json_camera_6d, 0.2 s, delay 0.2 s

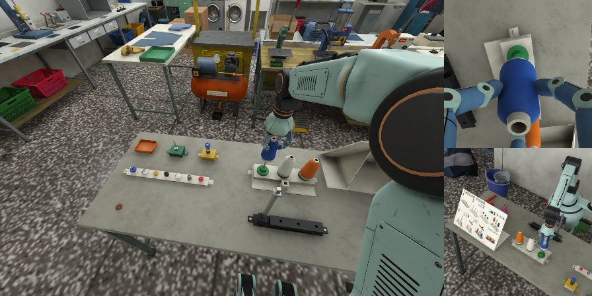R 192 -12 630, 1 65 76, 75 -50 42, 39, tips 0 -27 146, 25 14 146, -24 14 146. Base. Camera 1483, 0 -65 -76
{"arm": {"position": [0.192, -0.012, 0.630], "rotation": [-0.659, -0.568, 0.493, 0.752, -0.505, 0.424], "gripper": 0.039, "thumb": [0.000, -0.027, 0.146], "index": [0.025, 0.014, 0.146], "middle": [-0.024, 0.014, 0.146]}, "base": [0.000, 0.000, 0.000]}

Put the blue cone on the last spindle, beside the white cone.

{"arm": {"position": [0.191, 0.023, 0.671], "rotation": [-0.659, -0.569, 0.492, 0.752, -0.513, 0.415], "gripper": 0.024, "thumb": [0.000, -0.018, 0.142], "index": [0.011, 0.006, 0.141], "middle": [-0.011, 0.007, 0.141]}, "base": [0.000, 0.000, 0.000]}
